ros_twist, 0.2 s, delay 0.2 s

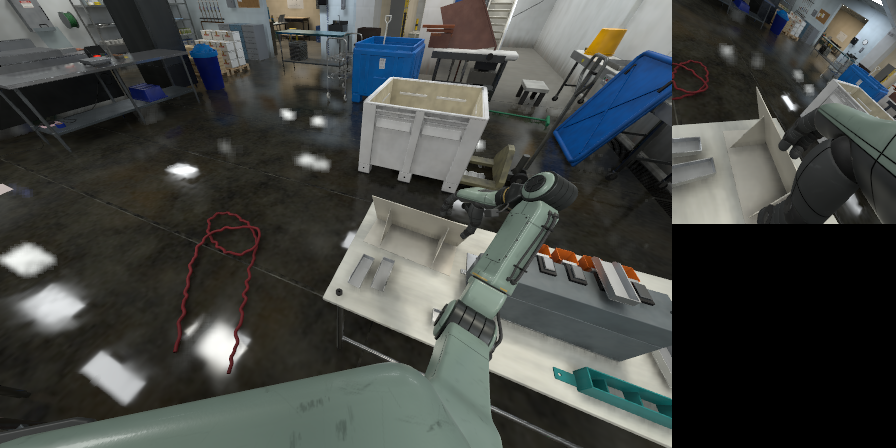R 510 523 371, -6 8 -99, -8 99 9, 78, tips 19 8 148, 30 105 150, 8 105 150, -13 48 79. Base. Head 80 45. Camera 45 80 881, 12 70 -71, 98 -17 0

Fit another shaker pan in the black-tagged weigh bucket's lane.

twist: {linear: {x: 0.003, y: -0.002, z: 0.002}, angular: {x: 0.00, y: 0.00, z: 0.00}}
gripper: {position: 0.078}
thumb: {thumb_x: 0.000, thumb_y: 0.000, thumb_z: 0.000}
index: {index_x: 0.000, index_y: 0.000, index_z: 0.000}
middle: {middle_x: 0.000, middle_y: 0.000, middle_z: 0.000}
ring: {ring_x: 0.000, ring_y: 0.000, ring_z: 0.000}
cmd_vel: {linear: {x: 0.054, y: 0.001}, angular: {z: 0.28}}
head: {pan: 0.00, tilt: 0.00}
